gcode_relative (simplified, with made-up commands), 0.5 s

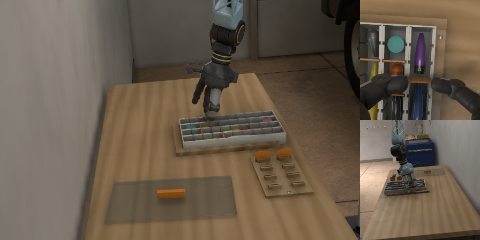R 548 -245 51, 26 -10 -96, -38 -92 -1, 33, tips 0 -30 158, 30 111 167, 0 27 160, -30 111 168. Camera 1320 1208 723, -39 -84 -38, -89 45 -7

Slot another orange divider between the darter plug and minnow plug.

G91 G1 X0.2 Y-0.1 Z-2.4 A0.0 B0.0 C0.0 S17.6
